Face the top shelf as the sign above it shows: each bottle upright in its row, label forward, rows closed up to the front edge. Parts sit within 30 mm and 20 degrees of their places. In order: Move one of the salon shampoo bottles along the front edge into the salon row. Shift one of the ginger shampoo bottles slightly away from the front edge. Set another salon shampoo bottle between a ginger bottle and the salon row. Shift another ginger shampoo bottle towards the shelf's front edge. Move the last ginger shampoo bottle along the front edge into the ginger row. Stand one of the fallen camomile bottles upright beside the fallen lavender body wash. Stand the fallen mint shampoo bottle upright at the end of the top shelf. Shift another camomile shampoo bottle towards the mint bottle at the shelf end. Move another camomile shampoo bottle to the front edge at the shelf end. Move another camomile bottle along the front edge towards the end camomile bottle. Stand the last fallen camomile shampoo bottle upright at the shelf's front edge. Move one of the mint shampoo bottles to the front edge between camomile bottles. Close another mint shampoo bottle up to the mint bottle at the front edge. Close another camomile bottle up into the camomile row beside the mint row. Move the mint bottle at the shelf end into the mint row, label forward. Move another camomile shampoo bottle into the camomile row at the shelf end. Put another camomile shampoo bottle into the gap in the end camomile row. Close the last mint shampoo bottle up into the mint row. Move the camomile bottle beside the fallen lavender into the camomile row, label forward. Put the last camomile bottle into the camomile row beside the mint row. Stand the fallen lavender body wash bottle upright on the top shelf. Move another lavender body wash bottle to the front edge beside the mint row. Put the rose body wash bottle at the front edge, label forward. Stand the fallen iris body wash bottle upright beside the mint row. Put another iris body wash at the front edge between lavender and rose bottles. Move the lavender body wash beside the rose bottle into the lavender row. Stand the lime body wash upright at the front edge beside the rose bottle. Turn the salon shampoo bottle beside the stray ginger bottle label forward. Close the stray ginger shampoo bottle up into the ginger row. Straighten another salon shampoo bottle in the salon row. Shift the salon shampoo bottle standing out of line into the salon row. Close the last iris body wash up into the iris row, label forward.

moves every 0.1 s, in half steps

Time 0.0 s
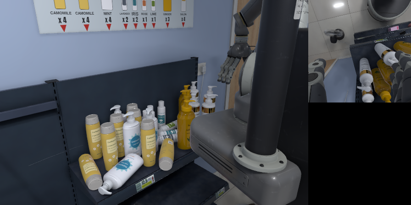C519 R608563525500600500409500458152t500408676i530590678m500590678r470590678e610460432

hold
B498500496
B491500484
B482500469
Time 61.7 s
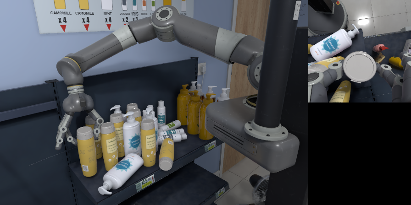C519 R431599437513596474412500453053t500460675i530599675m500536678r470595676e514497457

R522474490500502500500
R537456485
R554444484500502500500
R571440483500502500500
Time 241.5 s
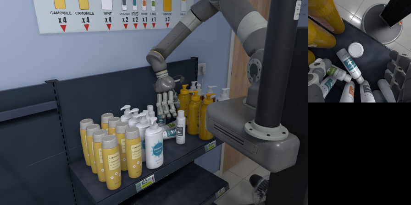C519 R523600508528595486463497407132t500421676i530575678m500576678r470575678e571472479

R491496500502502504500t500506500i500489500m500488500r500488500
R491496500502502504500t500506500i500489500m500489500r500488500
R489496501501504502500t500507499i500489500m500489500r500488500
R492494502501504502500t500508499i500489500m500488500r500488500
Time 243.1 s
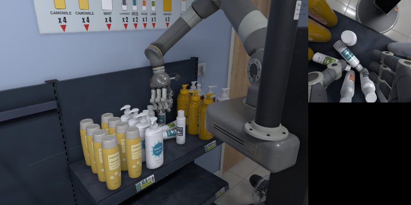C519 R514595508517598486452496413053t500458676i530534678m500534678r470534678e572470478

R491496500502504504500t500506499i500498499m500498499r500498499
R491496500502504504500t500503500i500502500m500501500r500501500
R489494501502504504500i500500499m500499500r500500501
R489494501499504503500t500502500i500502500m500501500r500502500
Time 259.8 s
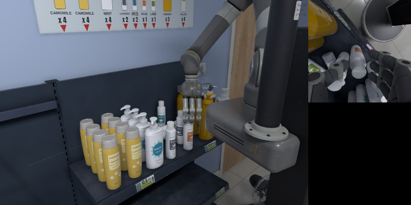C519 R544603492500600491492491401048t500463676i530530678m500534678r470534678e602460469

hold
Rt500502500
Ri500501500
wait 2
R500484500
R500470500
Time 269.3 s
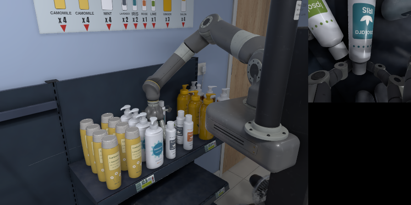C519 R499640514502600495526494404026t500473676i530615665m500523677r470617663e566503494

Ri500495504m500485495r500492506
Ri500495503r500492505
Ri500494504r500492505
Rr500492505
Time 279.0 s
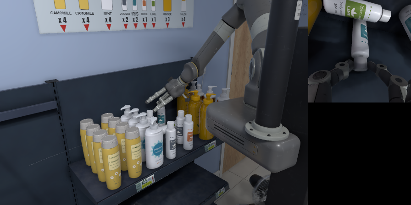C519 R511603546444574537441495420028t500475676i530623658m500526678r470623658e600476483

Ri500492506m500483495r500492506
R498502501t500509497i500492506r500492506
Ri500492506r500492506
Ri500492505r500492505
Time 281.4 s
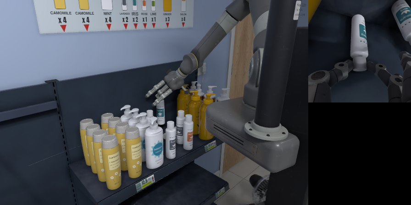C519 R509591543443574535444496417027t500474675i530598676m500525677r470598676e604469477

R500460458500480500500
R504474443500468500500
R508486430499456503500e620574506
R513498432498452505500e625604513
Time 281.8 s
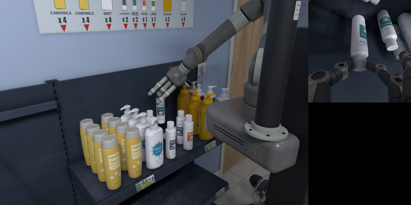C519 R510585531437574521464496407027t500474675i530598676m500525677r470598676e623475475

R514508434499450507500e611618512
R513514437499452507500e588618510
R513518437497458508500e564602506
R512520446496462506500
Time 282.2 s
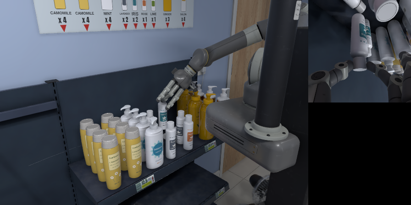C519 R513587516430572498498495400027t500474675i530598676m500525677r470598676e642498477

R507518462497468503500
R504518472499474503500
R513522465498480501500
R528524452497486499500
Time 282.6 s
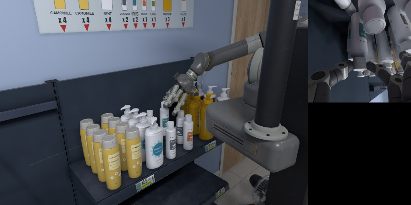C519 R515592508431570483519494402027t500474675i530598676m500525677r470598676e645508478

R542526434500492500500
R551528424500494500500
R552528426
R541524441
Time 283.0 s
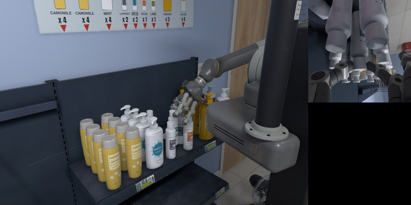C519 R525598493432570480523494403027t500474675i530598676m500525677r470598676e655509470

R520512471
hold
hold
hold
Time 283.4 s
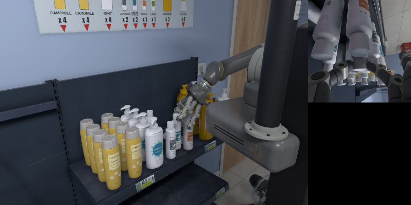C519 R528600489432570479523494403027t500474675i530598676m500525677r470598676e657509468

R499498498500498500500
hold
hold
hold
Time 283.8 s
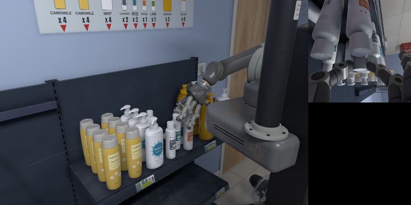C519 R528600489432570479524494403027t500474675i530598676m500525677r470598676e656509468

R502498499
hold
R501492502
R498474505
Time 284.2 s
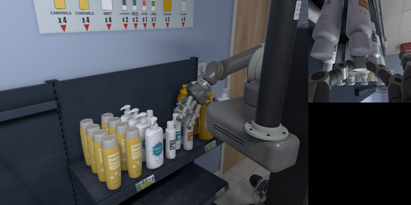C519 R528599489432570479524494403027t500474675i530598676m500525677r470598676e657508468

R493448508
R490418511
R490396511500498500500
R494386505
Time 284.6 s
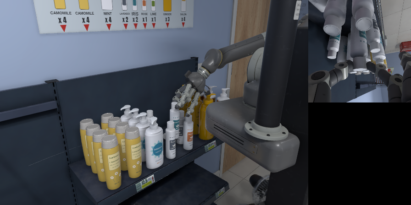C519 R526582491433571479524494403027t500474675i530598676m500525677r470598676e656500465

R501392497498496501500
R512414488499496503500e521500473
R521438479501496502500e530516471
R532462463501494502500e533508461
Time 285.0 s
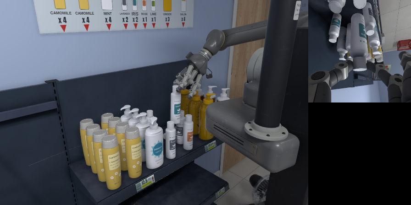C519 R528563489433571477526494404027t500474675i530598676m500525677r470598676e660497458

R535482453498492501500e535508457
R536504448498492501500e539536465
R533522456500492500500e536546472
R527544472500494500500e521536484
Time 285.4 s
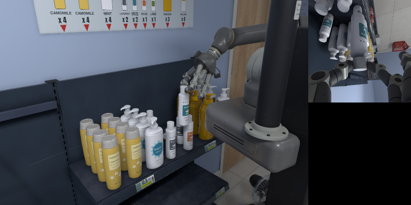C519 R536563478434570474532494405027t500474675i530598676m500525677r470598676e668502450

R520560482498494501500
R521568484
R524570480500496500500
R523564478
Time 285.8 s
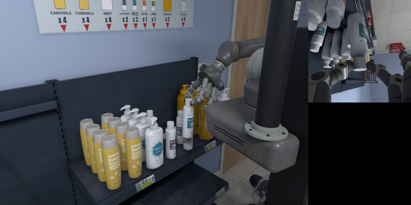C519 R541578474434570471535494406027t500474675i530598676m500525677r470598676e671509448

R512558483
R499554498501504497500
R485552516501506497500
R469554532499510498500
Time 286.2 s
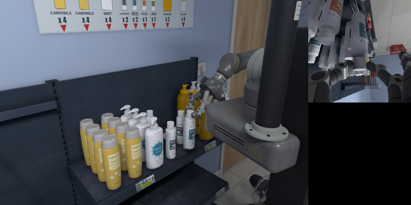C519 R541591474434570473533494406027t500474675i530598676m500525677r470598676e671514450

R459554541499512498500
R463546539500512500500
R471536533502510499500
R483526521502506499500
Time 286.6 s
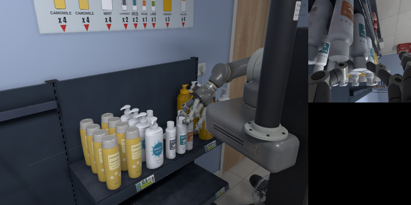C519 R533601482432570477526493404027t500474675i530598676m500525677r470598676e665518461

R492518510502504499500t500506499m500489497
R495508504t500501500m500497500
Rt500499500m500501500
Rt500498500m500503500
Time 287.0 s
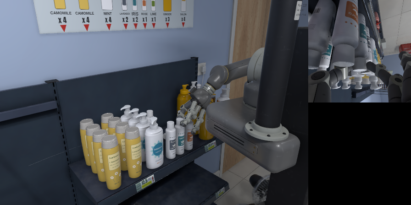C519 R532603483432570479524494403029t500473676i530598676m500525678r470598676e663519462

Rt500496500m500504500
Rt500494500i500503498m500505500r500503498
Ri500514491r500514491
Rt500496500i500520487m500503500r500520487
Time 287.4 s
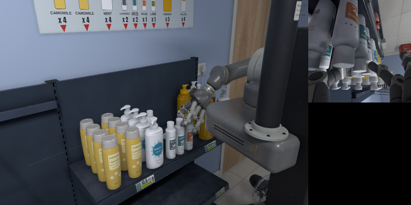C519 R532604483432571479524494403039t500468676i530602673m500530678r470602673e663519462

hold
Ri500513490r500513490
Ri500508493r500508493
Ri500506495r500506495
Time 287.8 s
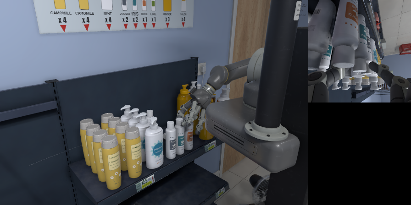C519 R532604483432571479524494403042t500466676i530621660m500532678r470621660e663519462

R501500502
hold
hold
hold
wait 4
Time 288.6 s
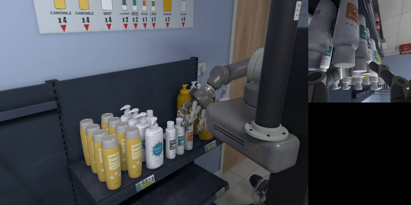C519 R532604484432571479524494403042t500466676i530624657m500532678r470624657e663519462

R506490504
R511478506500498500500
R508472507500494500500
R500470509500490500500
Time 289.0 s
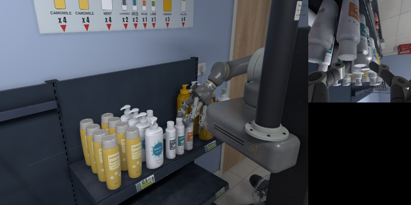C519 R533599485433571477527494404042t500466676i530624657m500532678r470624657e664518461

R495472509497490499500
R498474505
R510476502500500500500
R522476499501506502500
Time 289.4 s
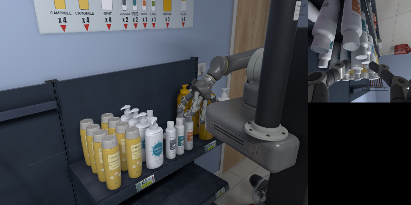C519 R535593486434571475529493405042t500466676i530624657m500532678r470624657e664515461

R526474499501508502500
R523476498501508502500
R513486499500506500500
hold
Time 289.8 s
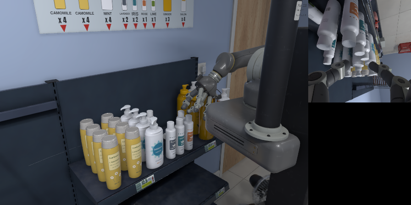C519 R539589486432571479524494403042t500466676i530624657m500532678r470624657e668513454

R500500500
R500500500
Rt500499500m500501500
Rt500491504i500496504m500509503r500496504
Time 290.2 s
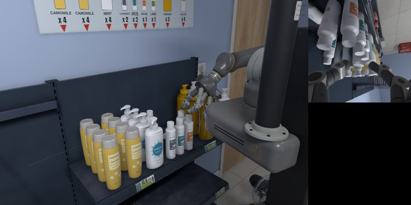C519 R539589486432570479524494403043t500466676i530624657m500532678r470624657e668513454

Rt500472506i500485511m500527505r500485511
Rt500454503i500476516m500540503r500476516
Rt500452497i500475515m500547497r500475515
Ri500480510m500533495r500480510
